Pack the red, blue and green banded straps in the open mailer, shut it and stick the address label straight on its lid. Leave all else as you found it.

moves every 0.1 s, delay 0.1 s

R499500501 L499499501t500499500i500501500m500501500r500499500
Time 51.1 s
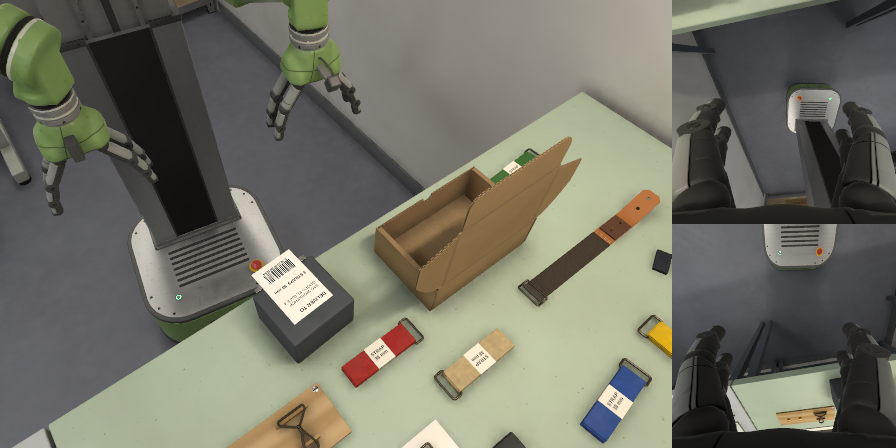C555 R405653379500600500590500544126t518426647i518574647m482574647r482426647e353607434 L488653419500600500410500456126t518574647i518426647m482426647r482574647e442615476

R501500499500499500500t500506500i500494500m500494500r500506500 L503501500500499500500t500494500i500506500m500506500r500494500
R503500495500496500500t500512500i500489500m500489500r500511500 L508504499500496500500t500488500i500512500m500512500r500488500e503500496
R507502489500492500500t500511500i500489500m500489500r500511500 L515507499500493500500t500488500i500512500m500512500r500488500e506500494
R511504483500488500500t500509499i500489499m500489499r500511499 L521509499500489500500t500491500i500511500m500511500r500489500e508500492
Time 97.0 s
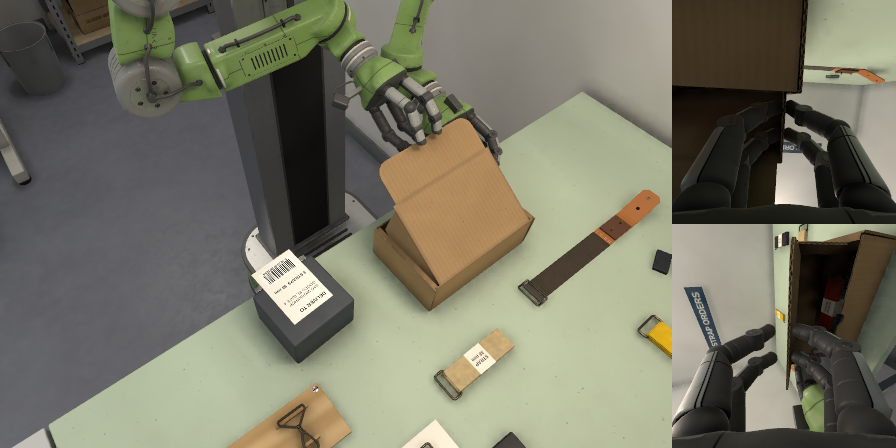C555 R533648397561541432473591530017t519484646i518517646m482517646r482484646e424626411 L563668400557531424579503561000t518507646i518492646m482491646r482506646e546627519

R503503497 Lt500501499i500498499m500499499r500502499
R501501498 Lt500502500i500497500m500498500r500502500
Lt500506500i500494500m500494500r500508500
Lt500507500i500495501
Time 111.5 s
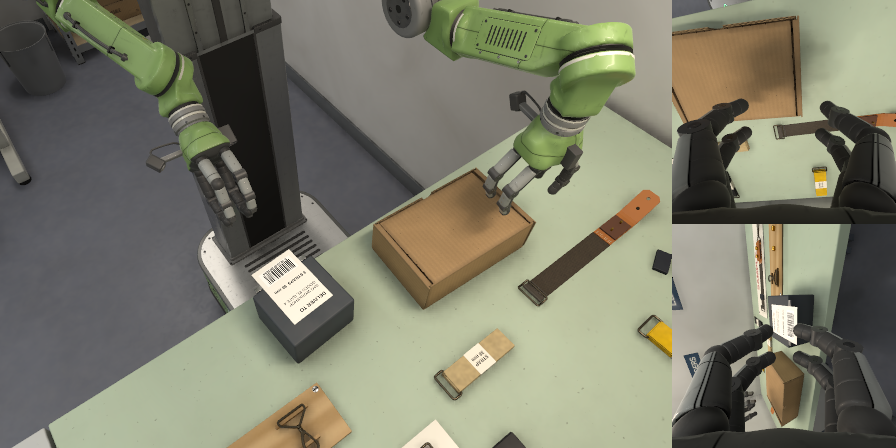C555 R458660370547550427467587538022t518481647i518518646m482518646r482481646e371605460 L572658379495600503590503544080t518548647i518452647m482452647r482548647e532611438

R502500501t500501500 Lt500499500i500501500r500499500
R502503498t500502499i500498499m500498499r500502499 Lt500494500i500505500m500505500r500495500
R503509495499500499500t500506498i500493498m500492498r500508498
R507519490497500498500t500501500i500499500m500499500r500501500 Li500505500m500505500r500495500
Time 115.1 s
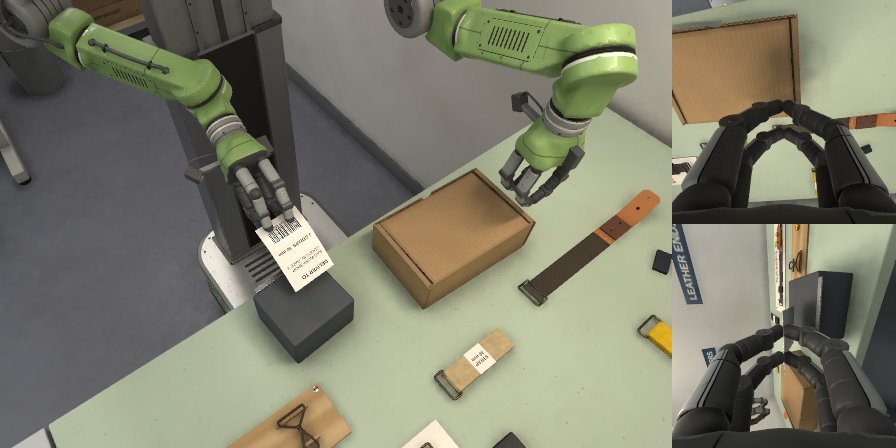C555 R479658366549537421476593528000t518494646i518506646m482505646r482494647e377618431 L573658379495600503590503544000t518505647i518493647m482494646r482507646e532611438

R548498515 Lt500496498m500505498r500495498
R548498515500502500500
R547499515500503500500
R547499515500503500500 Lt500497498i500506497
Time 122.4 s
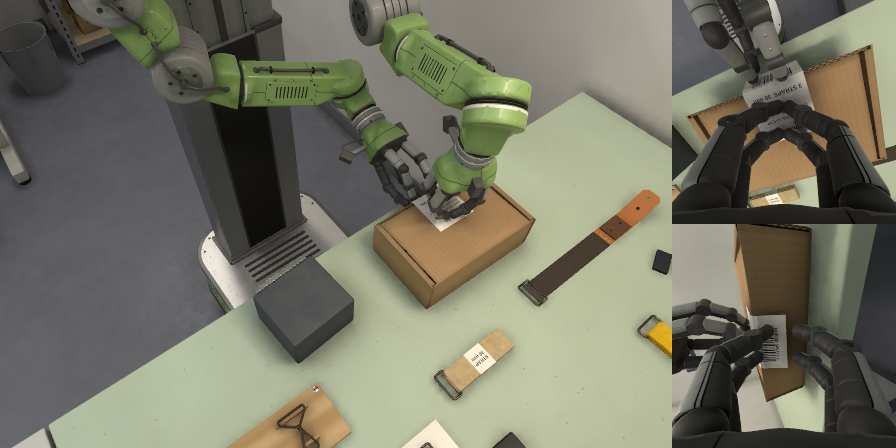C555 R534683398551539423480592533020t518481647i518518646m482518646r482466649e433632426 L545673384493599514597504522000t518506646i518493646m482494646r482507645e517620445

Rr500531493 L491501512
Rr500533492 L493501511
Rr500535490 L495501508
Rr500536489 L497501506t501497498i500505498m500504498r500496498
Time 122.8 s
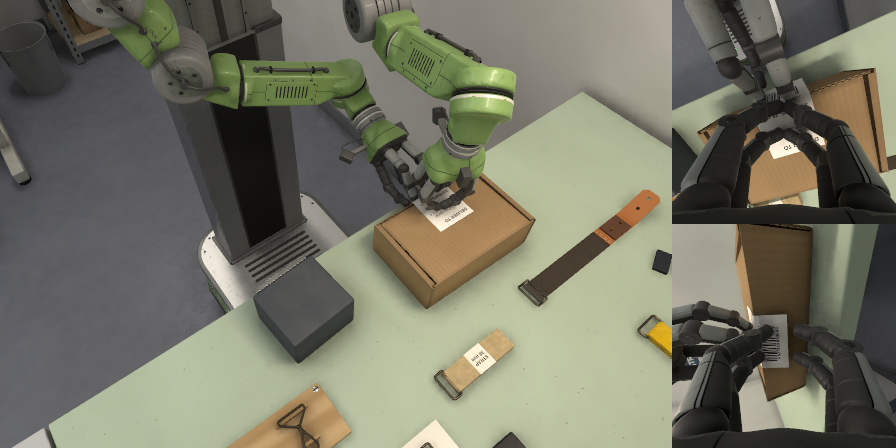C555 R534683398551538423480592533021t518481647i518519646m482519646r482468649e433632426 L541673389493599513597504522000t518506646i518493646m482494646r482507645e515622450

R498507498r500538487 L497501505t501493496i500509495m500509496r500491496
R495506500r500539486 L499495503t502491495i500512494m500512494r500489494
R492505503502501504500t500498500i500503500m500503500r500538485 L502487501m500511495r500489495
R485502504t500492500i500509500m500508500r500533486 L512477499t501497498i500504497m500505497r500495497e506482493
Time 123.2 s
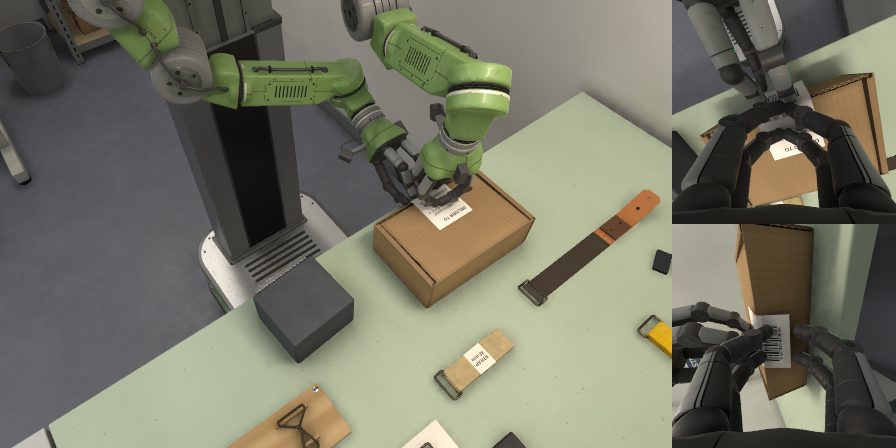C555 R534682399552538423481593533021t518481647i518519646m482519646r482471649e432632426 L540672390493599514597504522000t517506646i518495645m482494645r482506645e514622451

R477498504502501504500t500490500i500510500m500510500r500530486 L521470497t500511500i500490500m500490500r500510500e511472490
R469494499503500504500r500525488 L530466497t500522501i500478502m500478502r500521502e515466488
R469484495503500503500r500497500 L536465498t500522501i500477502m500477502r500522502e519463488
R469482493r500477509 L537468500t500514501i500484502m500484502e519464489
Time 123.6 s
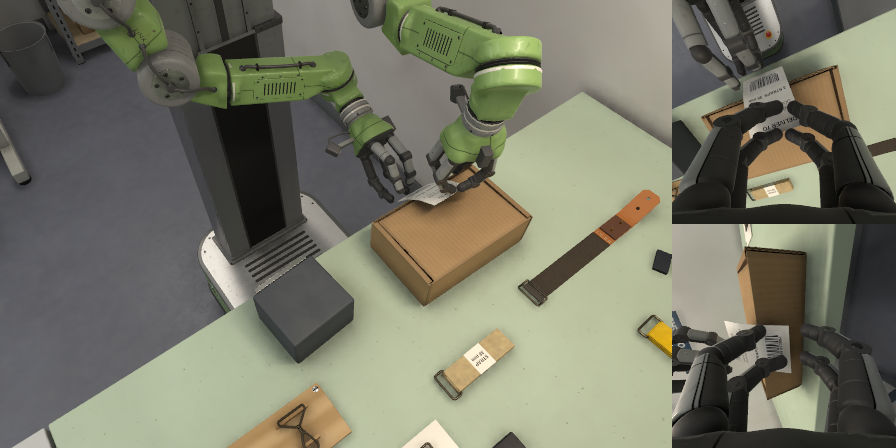C555 R526681400550542424477591535040t518472647i518527646m482528646r482499637e425633424 L549661389493599514597504522012t518515646i518487645m482487645r482513645e518612448

R473484493501501501500r500474509 L534473501t500504500m500493500r500507500e518468490
R480487494501500501500r500481506 L526481502i500499500m500499500r500501500e514476492
R487492496r500490502 L518487501t500499500
R493496499 L509494501t500499500m500501500
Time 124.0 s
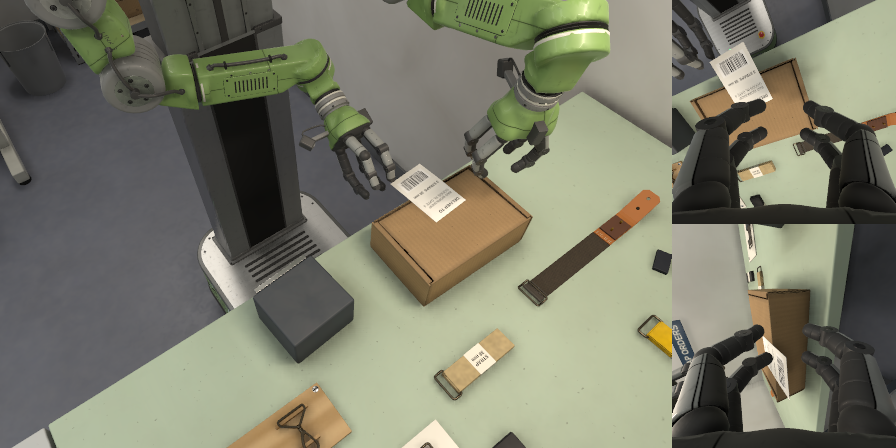C555 R514674397549545426475589538042t518471647i518529646m482529646r482474646e412631419 L563649389492599514597504523041t518528646i518472647m482472647r482528646e526598444

R497499500500501500500 Lt500499500i500501500
Lt500499500m500501500r500499500
hold
Lt500499500i500501500m500501500r500499500
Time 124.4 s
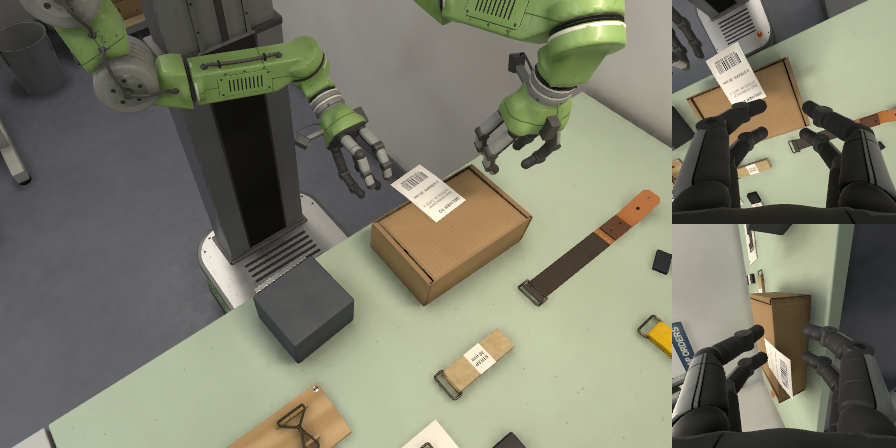C555 R513674397548546425475589538042t518471647i518529646m482529646r482471646e411631419 L565648389493599514597504522039t518527646i518473647m482473647r482527646e527597443

Lt500499500
hold
L499502501
hold
hold
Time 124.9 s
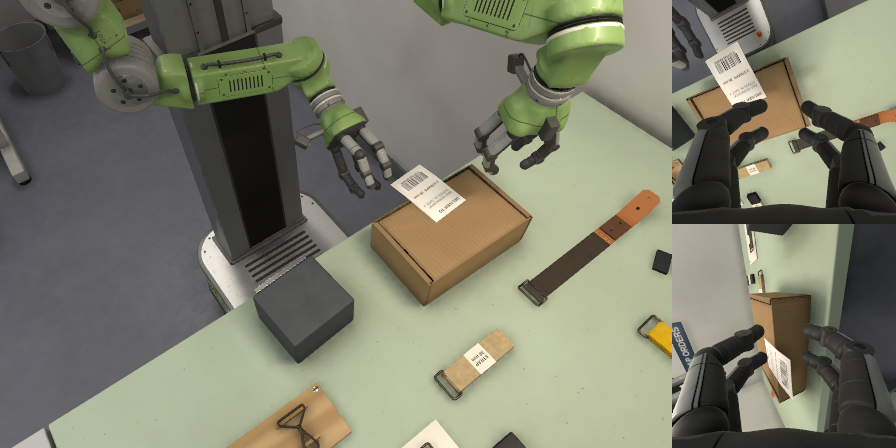C555 R513674397548546425475589538042t518471647i518529646m482529646r482471646e412631419 L565649389493599514597504522037t518526646i518473647m482474647r482527646e526598443

hold
R501500504500499500500t500505500i500496500m500496500r500504500 L499503502t500496500i500505500m500505500r500496500
R503500508500498500500i500491500m500490500r500505500 L499507503
R507501513499496500500t500505500i500494500 L499513506500499500500t500496500i500505500m500505500r500496500
R511503518499494499500t500505500i500494500m500494500r500506500 L499518509500498500500t500496500i500505500m500505500r500496500
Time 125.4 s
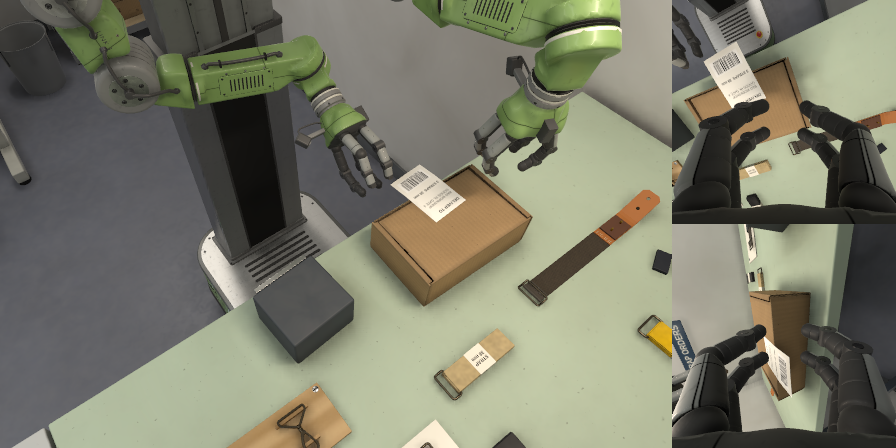C555 R514674398549546426474589538035t518474647i518526646m482526646r482474646e412631419 L565651390493599514597504523031t518523646i518477647m482477647r482524646e526599444

R515504521499494499500t500505500i500496500m500495500 L499525510500498500500t500496500i500505500m500505500r500496500
R517503521499494499500t500505500i500496500m500496500r500505500 L499528510t500496500i500505500m500505500r500496500
R518503515499495499500t500505500i500496500m500496500r500505500 L498529509500499500500t500496500i500506500m500505500r500496500
R517503507499497499500t500504500i500496500r500505500 L498526507t500496500i500505500m500505500r500496500
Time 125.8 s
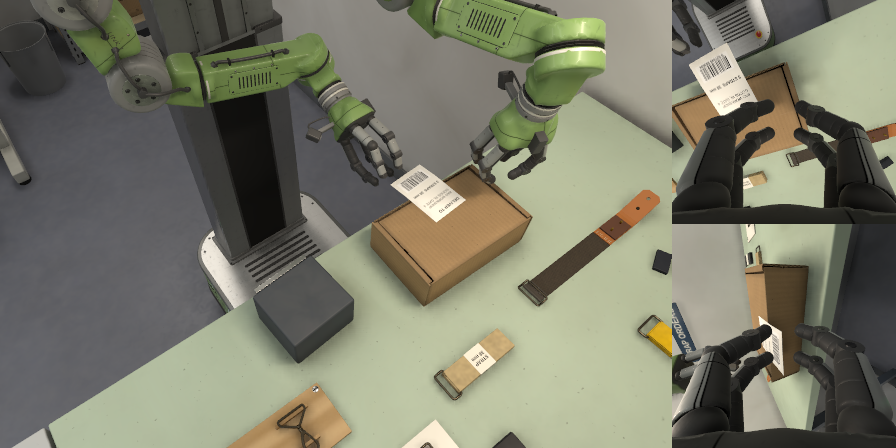C555 R520675406556544429473590534023t518480647i518520646m482518646r482479646e417632420 L565660393492599514597504525021t518519646i518482647m482482647r482520646e525605447

R515502499499498499500t500504499i500495499m500495499r500505499 L499522504t500496500i500506500m500505500r500496500
R513501494499499499500t500502500i500499500m500499500r500502500 L499517502t500496501i500506500m500505500r500496501
R509501492t500505500i500496500m500496500r500504500 L499512501t500496501i500506500m500505500r500496501
R506501493500500499500m500496501r500504501 L498508501t500495500i500506500m500506500r500495500
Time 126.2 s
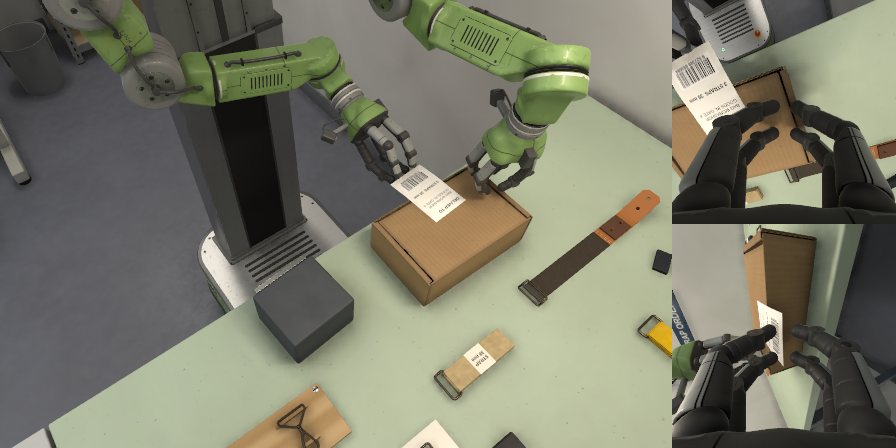C555 R527676407558542430473591532014t518485646i518515646m482514646r482485646e421632422 L565670395492599514597504525010t518514646i518488647m482488647r482515647e524611448

R502501496t500505500i500496500r500504500 L499505501t500494500i500506500m500506500r500494500
R501500498t500505500i500496500m500495500r500505500 L499502501t500494500m500506500r500494500
Rt500505500i500496500m500494500r500505500 Lt500495500r500494500
Rt500505500i500496500m500494500r500505500 L498502501i500502499r500494499
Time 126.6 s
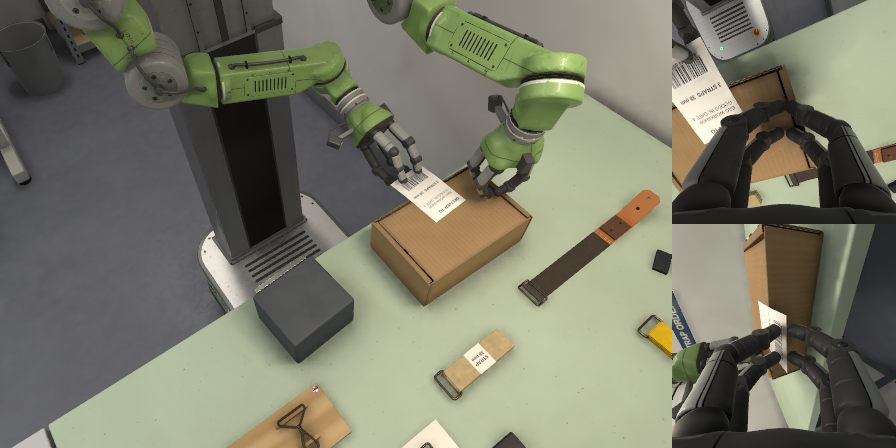C555 R529677404559541430473591532005t518490647i518512646m482511647r482489647e422632423 L565673395492599514597504525000t518508647i518494647m482494647r482510647e524612449

Rt500504500i500496500m500495500r500505500 Lt500495497i500507496m500506497r500493497
Rt500500499i500495500m500499499r500500499 Lt500495498i500507497m500506497
Rt500503499i500497499m500495498r500504498 L498503501t500495498i500508497m500507497
R499499500t500507496i500491495m500488494r500510495
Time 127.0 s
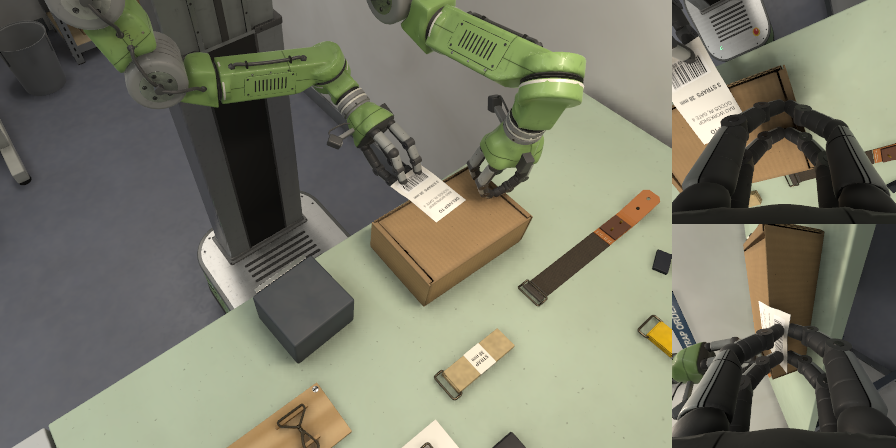C555 R529677404559541430473591531000t518493647i518509647m482507648r482492647e422632423 L565673395493599514597504525000t518506647i518494647m482495647r482508647e524612449

R499497500t500512495i500487493m500483492r500517493
R500495499t500513494i500485492m500482491r500518492
R500492499501500501500i500486493m500484492 L498503501t500496498i500507497m500506498
R501488498502500501500r500516492 Lm500505498
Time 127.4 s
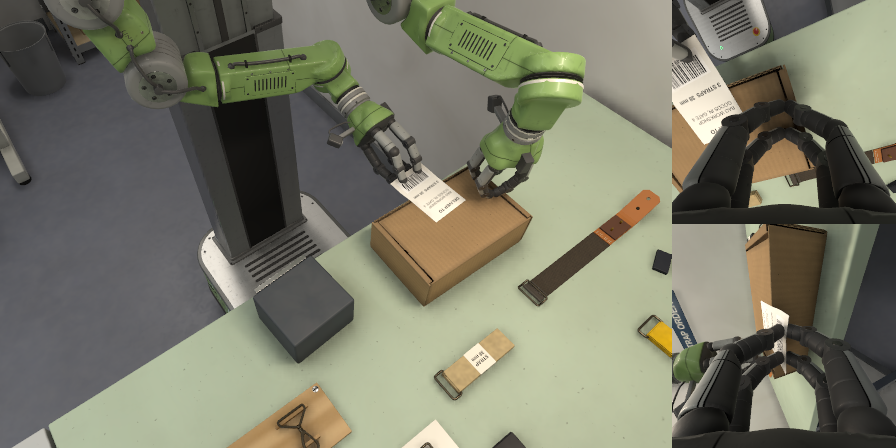C555 R530676404559541430473591531000t518495646i518507646m482506646r482493646e422632423 L565673395493599514597504525000t518506647i518494647m482495647r482508646e524612449

R502486497502500502500t500511495m500483492 Li500506497r500495498
R502486497502500502500
R503486496502500502500 Lt500496498
R503488496503500502500 Lr500495498
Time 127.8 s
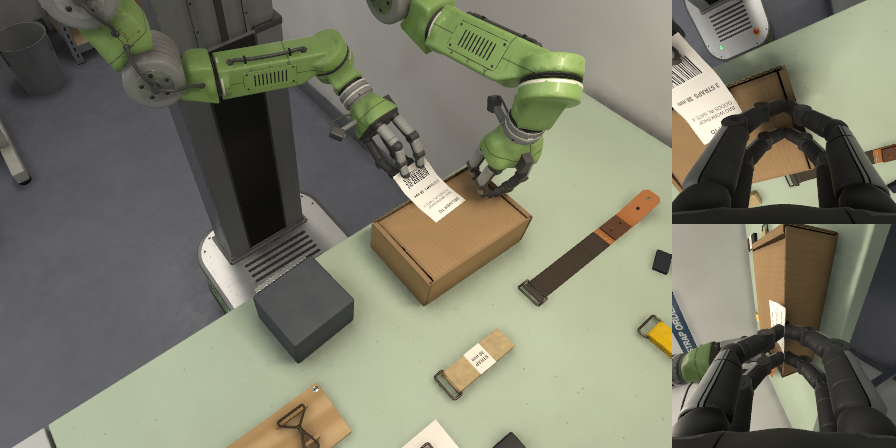C555 R530670403558545432471589534000t518495646i518507645m482505646r482494646e422631422 L565673395493599513597504525000t518506647i518494647m482496647r482508646e524612449

R503489496503500502500 Lt500497498
R503490496502500502500 Li500505497m500504498
R502490497 Lr500496498
R501490498501501501500
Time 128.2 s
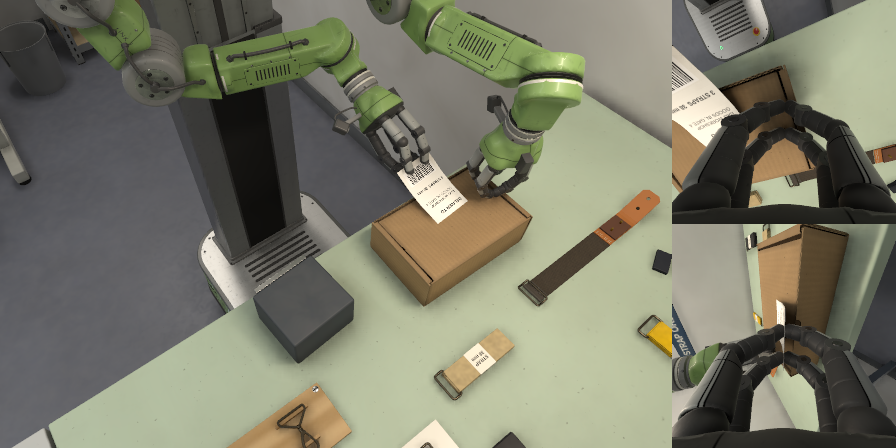C555 R532665401556549434468587537000t518495646i518507645m482505646r482494646e423631423 L565673395493599513597504525000t518507647i518494647m482495646r482508646e524612449

R501491498 Li500505498
R501490499500500499500
R501490499498500498500 Lt500497498
R500490499496500497500 Li500505498
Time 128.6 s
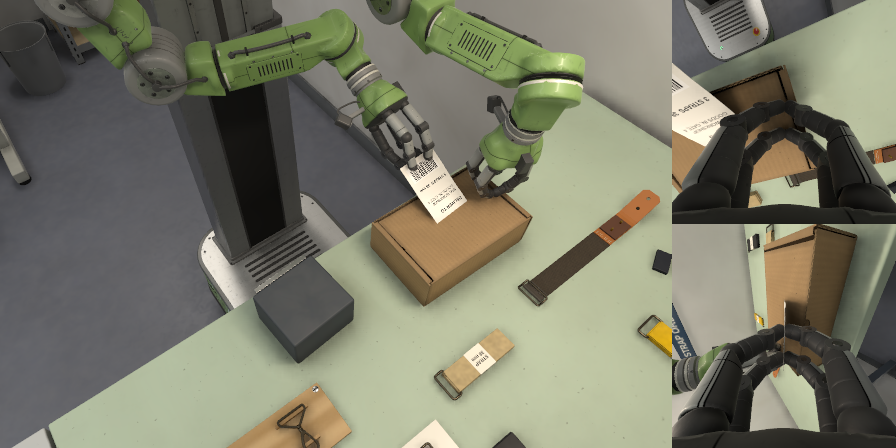C555 R532662401556549434468587538000t518495646i518507645m482505646r482494646e423630423 L565673395493599514597504525000t518507646i518494647m482496646r482508646e524612449

R501491499495500496500
R501492499495500495500 Lr500496499
R500493499496500496500 Lt500497499m500503498
R500495499497500497500
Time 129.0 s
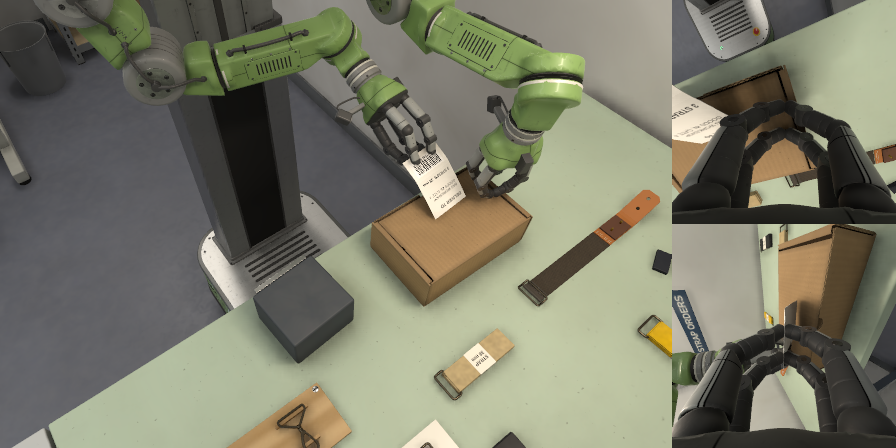C555 R533658400559542431473591532000t518495646i518507645m482505646r482494646e422630423 L565673395493599514597504525000t518507646i518494647m482496646r482508646e524612449

Li500504498
Lt500497499
Lr500497499
hold
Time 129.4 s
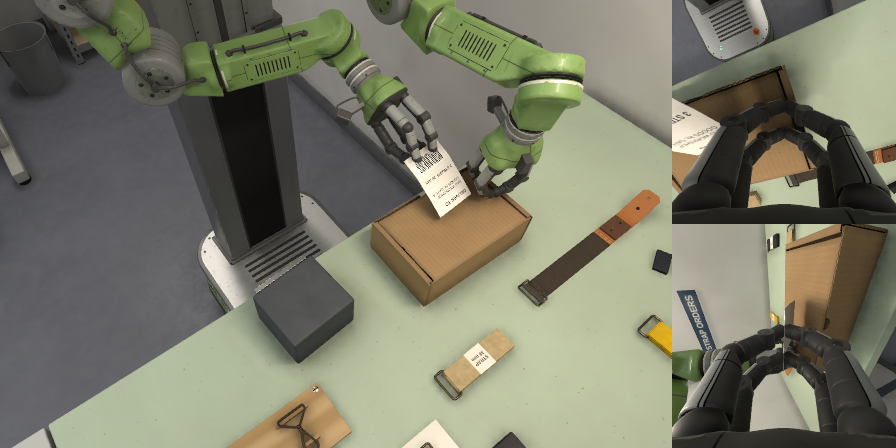C555 R533657400559539430475592530000t518495646i518507645m482505646r482494646e422630423 L565673395493599514597504525000t518507646i518494646m482495646r482508645e524612449

L498501501t500498498
L498499500
Rt500511494i500488494m500484492 L499495499
R500499499499501500500 L499488495501500500500
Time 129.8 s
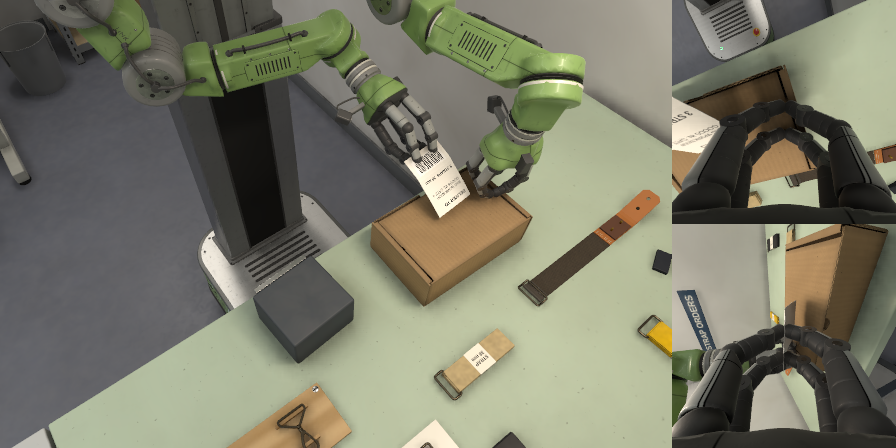C555 R533657400559539430475592530000t518495646i518507645m482505646r482494646e422630423 L565673395492599514597504525000t518507646i518494646m482495646r482508646e524612449

R501500496499502499500 L500481491502500500500
R504500491498503499500 L500477485505500501500
R507501487498504498500 L499476479507500502500
R510502482498505498500 L498480473508501502500
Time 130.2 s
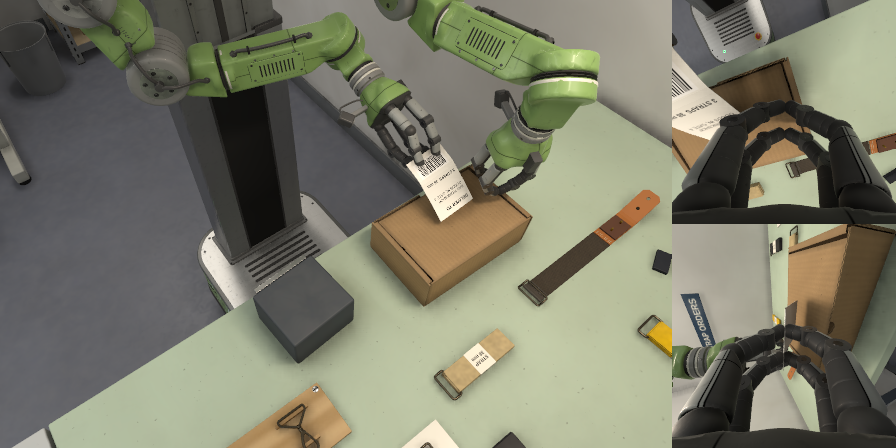C555 R535657397557537427477593529000t518496646i518507645m482505646r482494646e424631423 L565665390491598519597504526000t518507645i518494646m482495646r482508646e526607444

R512503480498505498500 L496486472509501503500
R512506480 L491492474509500503500
R510508483500501500500 L487498477508500502500
R507509488501501501500 L482504481505500501500
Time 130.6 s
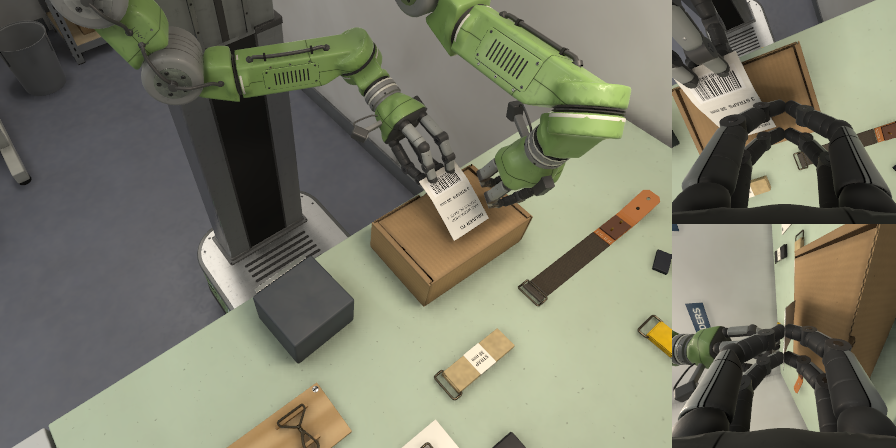C555 R540659388554535423480594528000t518496646i518507645m482505646r482494646e430631424 L563661379488594532597504526000t518507645i518494646m482495646r482508646e532596428

R505509493502500501500 L480507485503500500500
R501511497503500502500 L481510491501500500500
R499510500503500502500 L484511495
R499509501503500502500 L487513498
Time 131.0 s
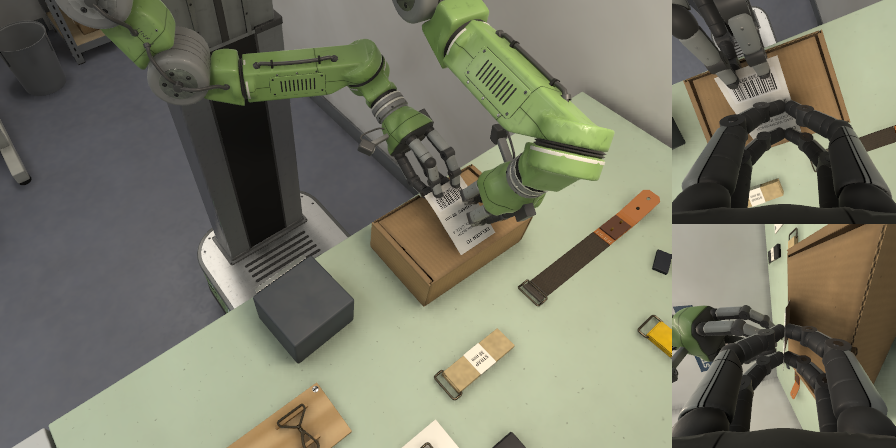C555 R542664385552539424478592532000t518496646i518507645m482505646r482494646e433631424 L555665373487592536597504526000t518507645i518494646m482495646r482508646e530594420

R499507502503500502500 L491512500
R499504501502500502500 L495511501
L496510502
R499500501 L497508501
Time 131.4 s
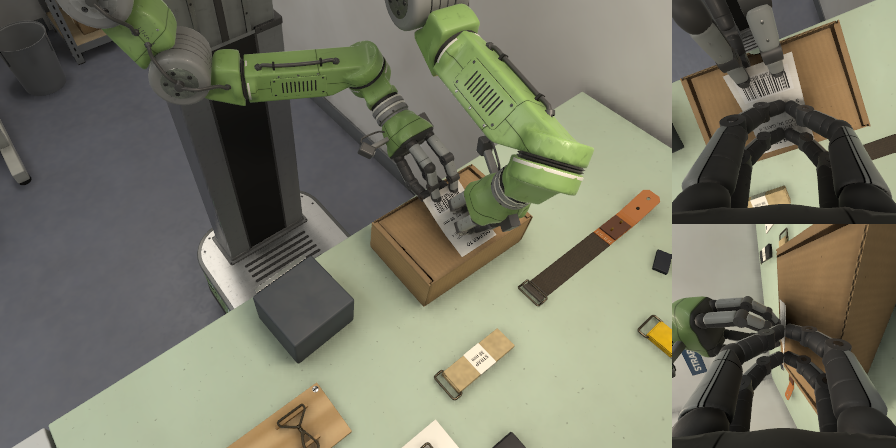C555 R542667386551542425476591535000t518496646i518507645m482505646r482494646e433631424 L552670373487593536597504526000t518507645i518494646m482495646r482508646e529597420

Rt500508496i500490496m500488494r500513494 L498507501
Rt500503499i500497499m500496498r500504498 L499505501
Rt500499500i500501500m500501500r500499500 L499504502
Rt500499500m500501500r500498500 L499504502
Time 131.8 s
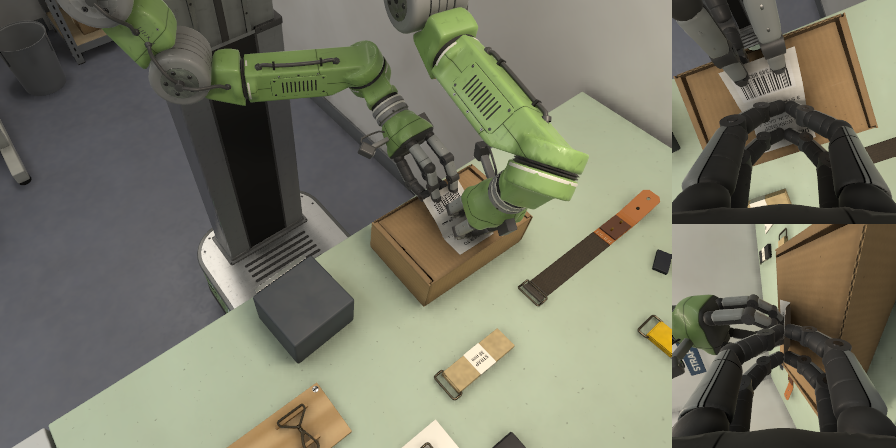C555 R542667386551542425475591534000t518495646i518507646m482506647r482493646e434631424 L552672373487593535597504526000t518507645i518495646m482495645r482507645e529597420

Rt500498500i500502500m500501500r500498500
Ri500502500m500502500r500497500
Rt500494499i500506500m500507499r500494500
Rt500489500i500511501m500514499r500490500 Li500503499m500503499
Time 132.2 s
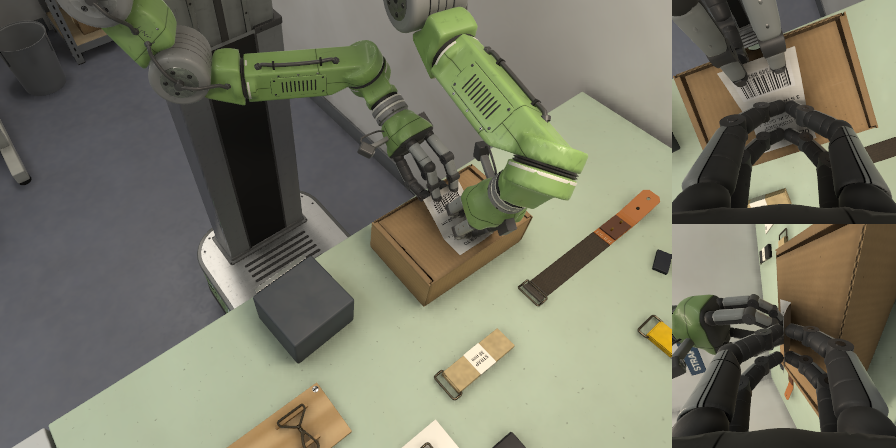C555 R542666386551542425476591534001t518493647i518510646m482508647r482491646e434631424 L552672373487593535597504526000t518507645i518495646m482495645r482507645e529597420

Ri500509501m500514499
Rm500512499 Lr500498500
Rt500497500i500501500m500508500
hold
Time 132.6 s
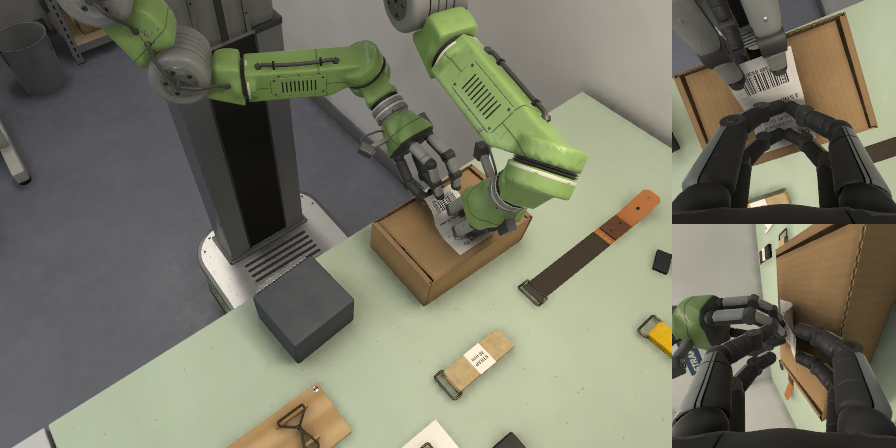C555 R542667386551542425476591534021t518482647i518519647m482522646r482482646e434631424 L552672373487593535597504526000t518507645i518494646m482495645r482507645e529597420

R499500501m500502501
R499500502m500500501
R497500504m500498501
R496499505m500497500
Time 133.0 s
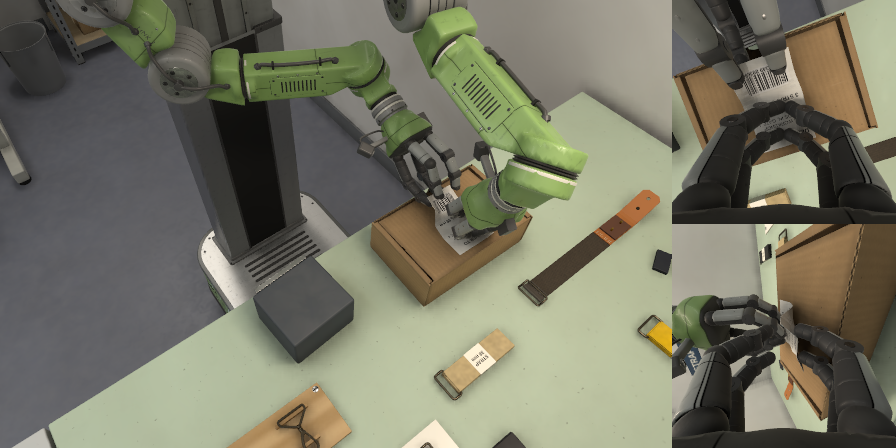C555 R541667386551542425476591534022t518481646i518519647m482525647r482481646e433631424 L552672373487593535597504526000t518507645i518494646m482495645r482507645e529597420

R494499508m500495499
R492500512m500494499 Lr500499499
R490500515m500494498 Lm500502499
R490499515m500497499
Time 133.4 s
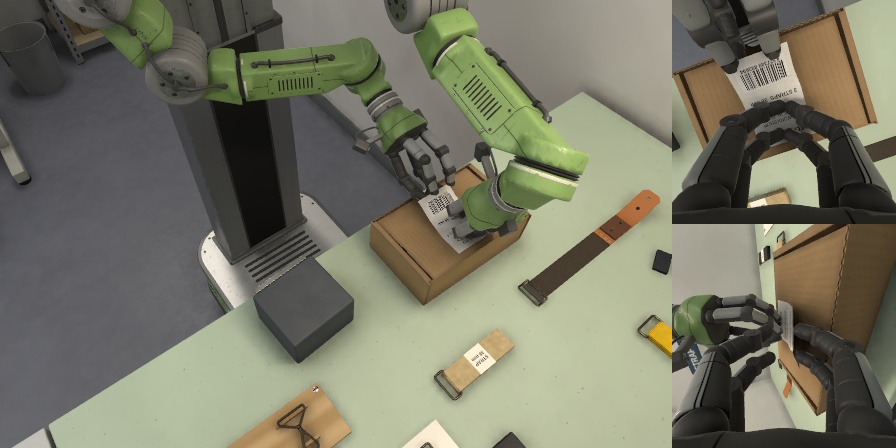C555 R539667389551542425476591534022t518481646i518519646m482521647r482481646e432631424 L552672373487593535597504526000t518507645i518494646m482495645r482507645e529597420

R492500512m500499500 Lr500499500
R493501510
R495500507
R496500505
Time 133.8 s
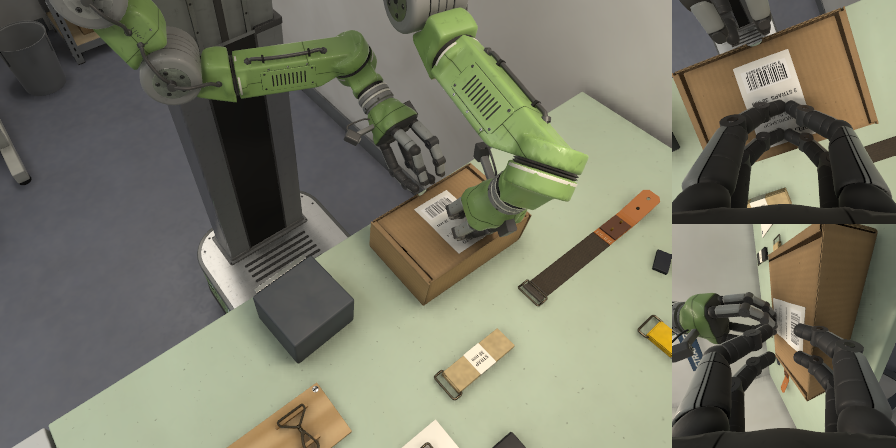C555 R536667394551542425476591534022t518481646i518519646m482519647r482481646e429631424 L552672373487593535597504526000t518507645i518494646m482495645r482507644e529597420

R498500503
Lr500500501
hold
Lm500501500
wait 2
R497501503 L499501504
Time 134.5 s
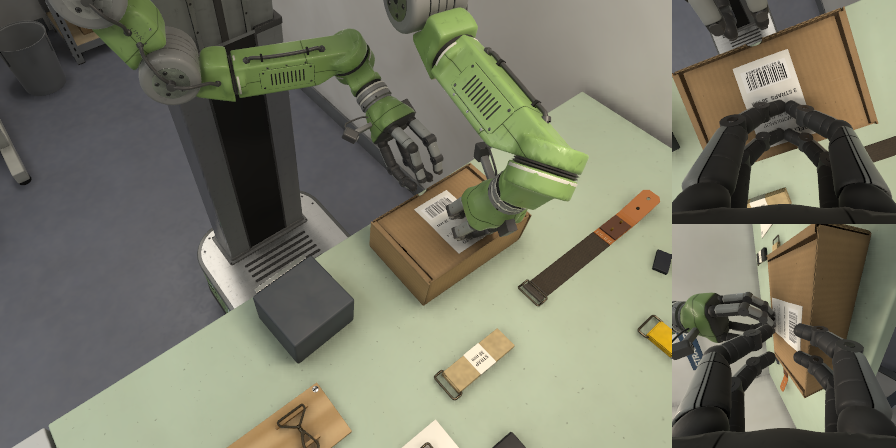C555 R535667395551542425476591534022t518481646i518519646m482519647r482481646e429631424 L552672373487593535597504526000t518507645i518494646m482495645r482507644e529597420

R495503507 L498499505500500500500r500501500
R492507512 L496495507499499500500
R489511516499499499500 L494492510497499499500
R488517516 L490493516496500499500r500499499
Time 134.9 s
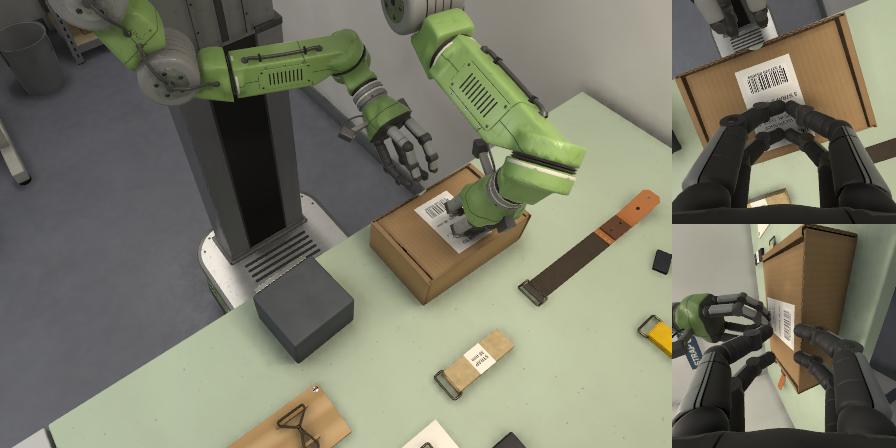C555 R533669398552542425476591535022t518481646i518519646m482519647r482481646e428631424 L552671374487593533596504526000t518507645i518494646m482494645r482509645e528599422

R489522514 L486497521495500498500t500504501i500498501m500494502r500507502
R494524508 L487502519495499498500t500501501m500497502r500504502
R498525502 L490506515496499499500
R503520497 L495508508497500500500i500499500m500501500e495507512
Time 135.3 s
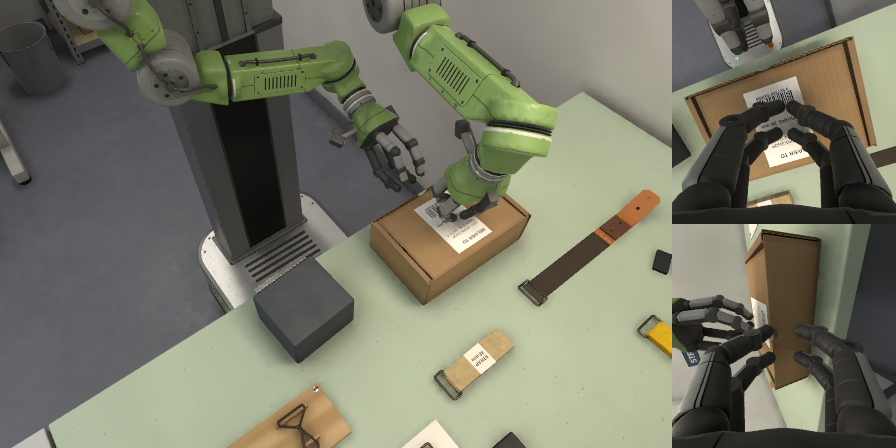C555 R530678403552541425476591533022t518481646i518519646m482519647r482481646e427632424 L547670381490596526596503527000t518509646i518493647m482491647r482513646e522607434

R504515493 L498508503t500498500i500501500m500503500r500498500
R505509492 L499507501t500497500r500497500
R504505493 L498506501i500499500
R503502495 Lm500502500r500498501
